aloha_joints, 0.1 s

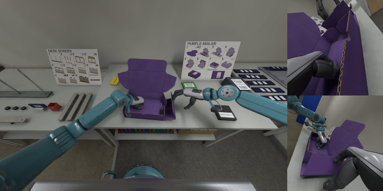R joints 59 66 -70 105 103 -32 -28, 482 -214 100, 3 30 -95, 64 72 25, 68, tips 15 5 124, 21 86 125, 4 89 125. L joints 42 19 -52 89 37 -57 -7, 516 34 -7, 9 3 -100, -60 80 -3, 0, tips 34 -67 99, 21 -42 64, 5 -40 64. Torso joints 288. Base. Head 0 50. Camera 150 0 559, 64 0 -76, 0 -100 0
[0.732, 0.330, -0.903, 1.549, 0.641, -1.003, -0.124, 0.00, 0.034, -0.067, 0.099, 0.021, -0.042, 0.064, 0.005, -0.040, 0.064, 1.029, 1.146, -1.220, 1.828, 1.792, -0.558, -0.487, 0.71, 0.015, 0.005, 0.124, 0.021, 0.086, 0.125, 0.004, 0.089, 0.125, 0.288, 0.000, 0.000, 0.000, 0.001, 0.872]

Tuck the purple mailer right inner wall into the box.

[0.725, 0.326, -0.916, 1.519, 0.626, -0.997, -0.133, 0.00, 0.033, -0.053, 0.112, 0.021, -0.042, 0.064, 0.005, -0.040, 0.064, 1.123, 1.044, -1.240, 1.812, 1.688, -0.681, -0.449, 0.74, 0.015, 0.005, 0.124, 0.022, 0.091, 0.125, 0.004, 0.089, 0.125, 0.288, 0.000, 0.000, 0.000, 0.004, 0.873]
